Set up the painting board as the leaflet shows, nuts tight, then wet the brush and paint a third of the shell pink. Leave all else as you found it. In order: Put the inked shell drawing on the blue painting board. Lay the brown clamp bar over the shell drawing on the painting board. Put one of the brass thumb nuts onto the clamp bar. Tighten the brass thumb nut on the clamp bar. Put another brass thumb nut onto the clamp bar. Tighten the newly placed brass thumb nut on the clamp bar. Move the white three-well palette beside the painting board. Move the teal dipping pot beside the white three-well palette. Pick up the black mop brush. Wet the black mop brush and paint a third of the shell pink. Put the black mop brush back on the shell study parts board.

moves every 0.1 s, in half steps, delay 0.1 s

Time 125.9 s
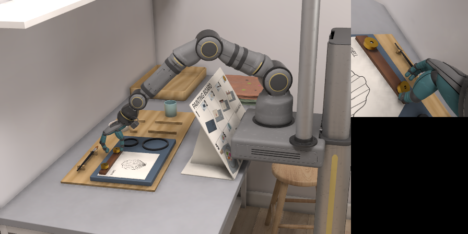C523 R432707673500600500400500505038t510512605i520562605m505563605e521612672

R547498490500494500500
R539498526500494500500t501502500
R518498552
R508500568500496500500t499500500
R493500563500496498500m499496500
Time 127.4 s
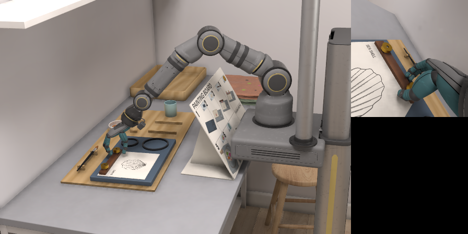C523 R438707672499600500400499494034t514516604i520562605m505564606e523608678

R504500566t499500500
R489502562500496500500m499496499
R463500541500496498500m499495499
R453500508500494498500m500498499
R466498472
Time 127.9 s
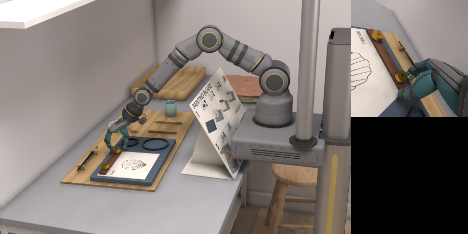C523 R435707681500600500400500491034t513516604i520563606m505562605e523610687

R488500449500494500500m500501500
R500498436
R516498444498494502500
R542498463t506504500
R548498500500494500500t505506500
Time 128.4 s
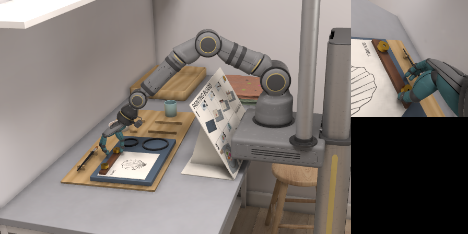C523 R433707672500600500401500487036t511514605i520562605m505563605e521613682

R534500532t501502500
R511500555500494500500
R498500567t499499500m500499500
R491500563500496500500
R481500543500496500500m500495500
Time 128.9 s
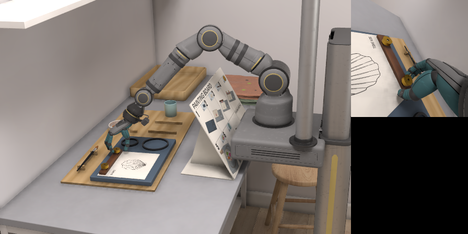C523 R437707678499600500401499484036t513516605i521566606m505565605e523610688

R477500509500494498500m500499500
R485498474i500497499
R495498460500496500500i500499500
R502498470
Ri500501500
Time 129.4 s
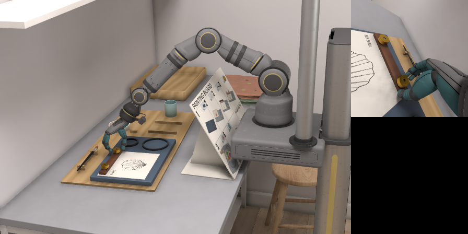C523 R435707677500600500402500480034t513516605i520562605m505563605e522612690

R502500496
hold
hold
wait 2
R490500499
R481500494
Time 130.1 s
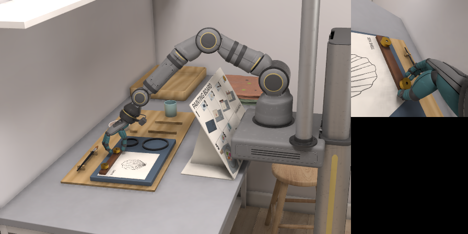C523 R435707676500600500402500480034t513516605i520563605m505563605e522612689

R481500476500498500500
R495498460
R524498467500496500500
R549498488500496500500t501505500
R543498523498496500500t500502500
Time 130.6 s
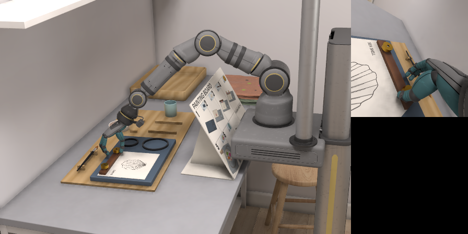C523 R434707671500600500402500479035t512515605i520563605m505563605e522611686

R520498546498496500500t500501500
R497500561500496500500
R486500568500496500500
R467500546500496500500m499495499
R450500518500496500500i499496500e478540499
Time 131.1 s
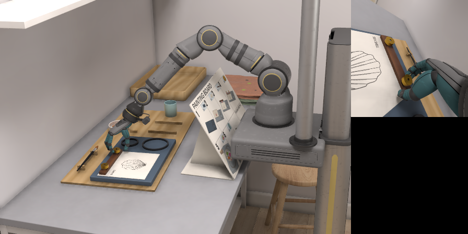C523 R437707678500600500403500476037t513516605i521566605m506565606e524611693

R459500481500496500500i499496500m500499500
R485500455500496500500
R507498441500496500500
R517496440500496500500
R535498456500496500500t505502500i500501500
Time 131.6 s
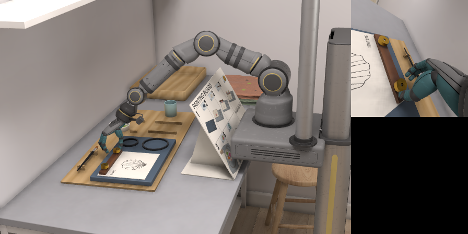C523 R432707676500600500404500473037t508513605i520562605m505562605e521615690

R551498486500496500500t506505500
R541500525500496500500
R516498548t500501500
R493498561498496500500
R484500566500496500500
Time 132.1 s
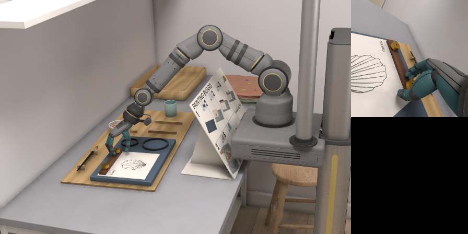C523 R438707675500600500404500470036t514516605i520563605m506566606e524612694

R465500544500496500500
R449500514500496500500i499496500
R461500476i500496500
R489500455500496500500
R509498443500496500500
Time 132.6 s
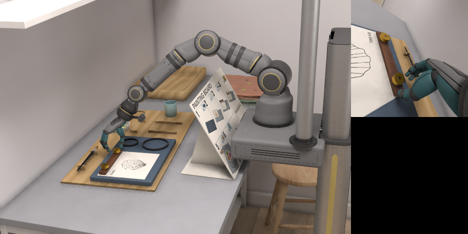C523 R431707679500600500405500468034t513516605i520562606m505562605e521617695

R521498441500496500500
R539498459500496500500i500501500
R553498490500496500500t505505500
R540500528500496500500
R512500549500496500500t500501500
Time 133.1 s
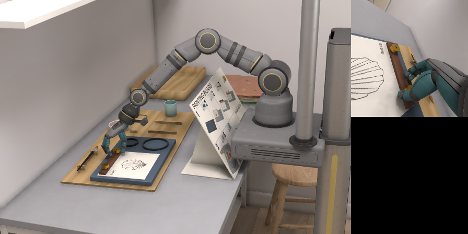C523 R438707672500600500406500465034t513516605i520563606m505562605e523612694

R489498560498496500500
R477500565500496500500
R463500543
R449500512500496500500i499496499
R463500476500496500500
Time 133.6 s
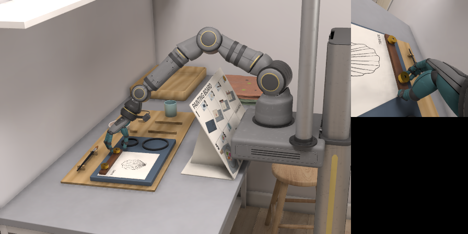C523 R436707681500600500407500463036t513516605i521566606m505563605e523616700

R491500455500496500500
R513498442500496500500
R525496441500496500500
R542498461t504502500
R554498494500496500500t506505500
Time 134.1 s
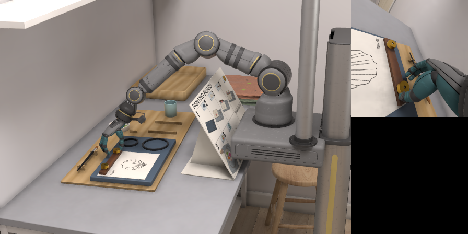C523 R434707673500600500409500460038t510512605i520562605m505562605e521616695

R538500530500496500500t503503500
R510500549t500501500
R485498558498496500500
R473500564500496500500
R461500541500496500500
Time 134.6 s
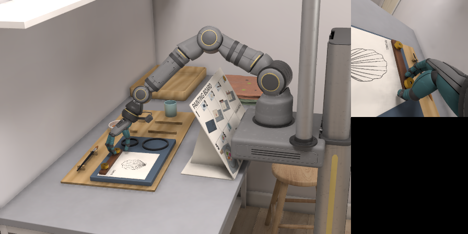C523 R438707676500600500410500457036t513516605i520562605m506566606e524615700

R449500508500496500500i499497500
R465500474500496500500i499496500
R494500452500496500500
R517498444
R528498444500496500500
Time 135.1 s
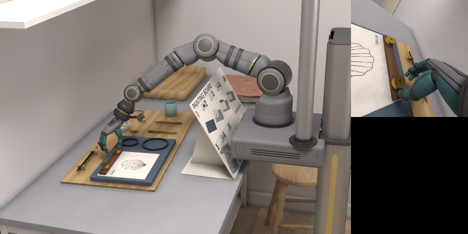C523 R431707677500600500411500455034t511515605i520562605m505562605e521620699

R544498465500496500500t504502500i500501500
R554498498500496500500t505505500
R536500532500496500500
R506500550t500501500
R481500559498496500500
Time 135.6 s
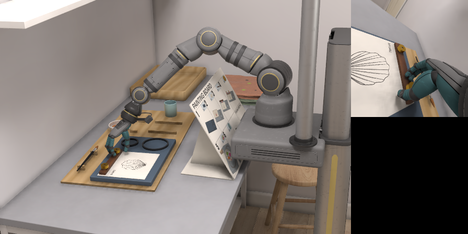C523 R439707673500600500412500452034t513516605i520563605m505562605e524615700

R471500562500496500500
R458500537500496500500
R448500504500496500500i499496500
R466500470500496500500i499495500
R496500452500496500500i500498500
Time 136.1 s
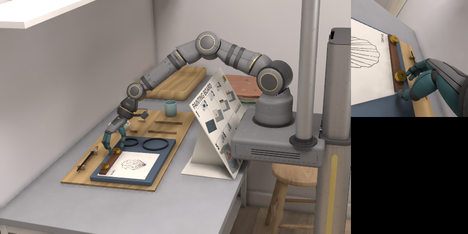C523 R432707680500600500414500449034t513516605i520563605m505563605e521623702

R522498445500496500500
R532498446500496500500i500501500
R547498468500496500500t504502500
R554498500500496500500t505505500
R534500534500496500500
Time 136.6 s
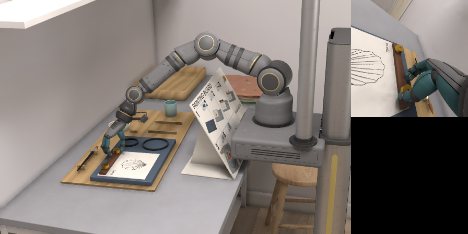C523 R436707671500600500415500447035t512514605i520563605m505562605e523618701

R502498550
R477498557500496500500
R469500560500496500500t499500500
R469500542
R470500516500496500500i499496500
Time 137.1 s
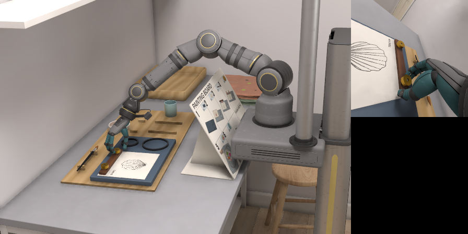C523 R436707680500600500417500444036t513516605i521568606m506564606e523622706

R488500481i499495500
R505500461500496500500
R516500468i500499500
Ri500501500
R505498493
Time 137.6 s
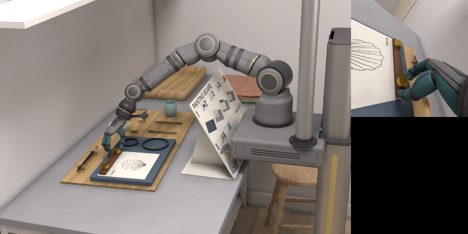C523 R435707677500600500418500443033t512516605i520562606m505562605e522622704

hold
hold
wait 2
Rt500504500i500496500m500497500
Rt500506500i500494500m500495500
Ri500494500m500495500
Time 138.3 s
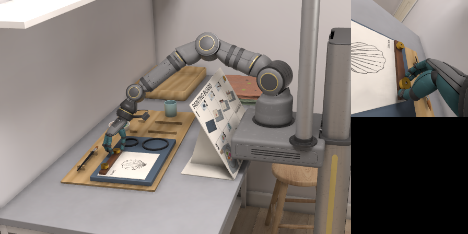C523 R435707676500600500418500443028t512519605i520560606m505560605e522622704

R500500500t500506500i500494500m500495500
Rt500501500i500497500
Rt501509497i500496498m500497498
Rt502521492i499491496m500492496
Rt504530487i498486495m499488494
R500498500500502500500t504530487m499488495
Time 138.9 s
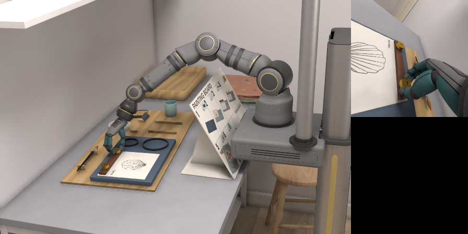C523 R435707676500600500418500443020t512523604i520555605m505555604e522622704

R500498498500520500500i498485495m499488495
R500498498500542500500m500488495
R500498498500560500500
R500498498500568500500t506528488i498486495
R500498500500570500500t507526490i498488496m499489496
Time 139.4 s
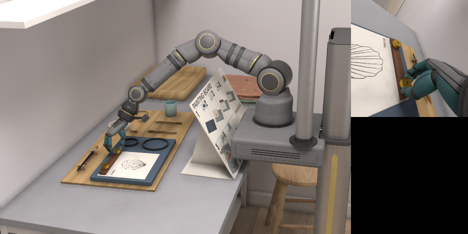C523 R435707676500600500408500461017t509524604i521554605m505555604e522615696

R500498500500570500500t508524491i498489496m499490496
R500498500500570500500t509522492i497490497
R500498500500572502500t509521492i497491497m500491496
R498498504502572502500t508520493
R500498504502572502500m499489496
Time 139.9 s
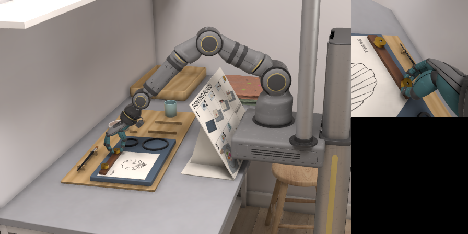C523 R435707676501600499400501502018t510524604i520553605m505556604e521610677

R498496504502572502500t508523492i498490497m499488496
R500496504502572502500t508524490i498489496m499487495
R500496504502572502500
R501496506502568500500t508524491
R501496506502552500500
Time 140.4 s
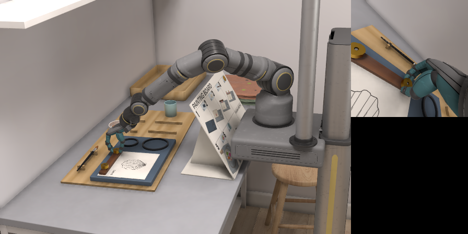C523 R435707676500600500415500552017t510525604i520553604m506557604e524620648

hold
Rt510524491i498491497
hold
Rt511523491i499492498
hold
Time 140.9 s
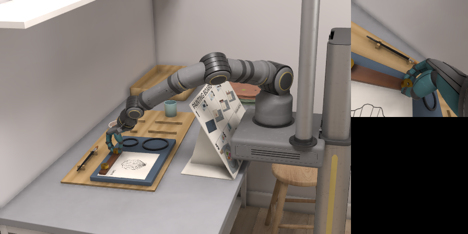C523 R434707676500600500425500566017t509524604i520552605m506557605e524624645

Rt506512497i499496499m499493498
Rt499500500i499500500m500499500
Rt500499500i499501500m500501500
Rt500499500i499502500m500501500
Rt501499500i499502500m500502500
Rt501498500i499502500m500503500
